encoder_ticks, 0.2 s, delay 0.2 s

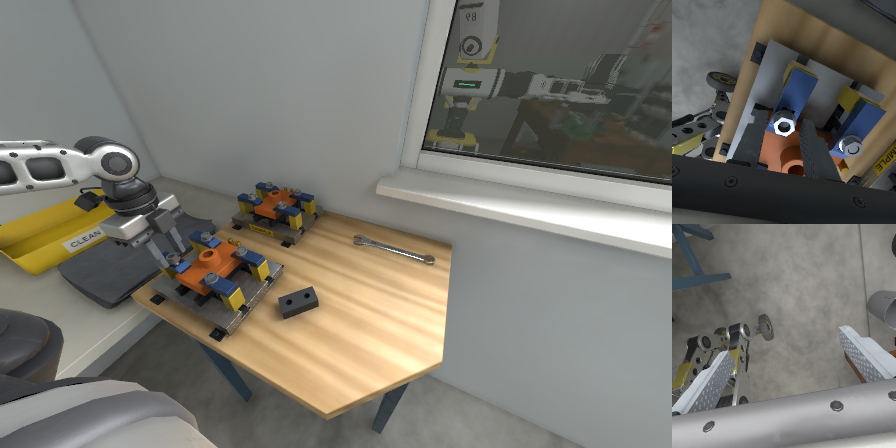R joints 117 100 -94 124 -81 111 -150, 269 -419 206, 0 0 -100, -7 -100 0, 110. L joints 51 111 -62 114 98 -76 107, 269 497 114, 1 0 -100, 98 20 1, 34. Torso joints 429. Base. Camera 118 37 455, 71 34 -61, 43 -90 0
3382,3191,979,3464,1131,3314,344,110,2631,3309,1342,3349,3167,1179,3269,34,429,0,0,2048

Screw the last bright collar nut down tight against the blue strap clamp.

3382,3191,978,3464,1130,3314,344,110,2644,3304,1331,3349,3159,1176,3536,0,429,0,0,2048
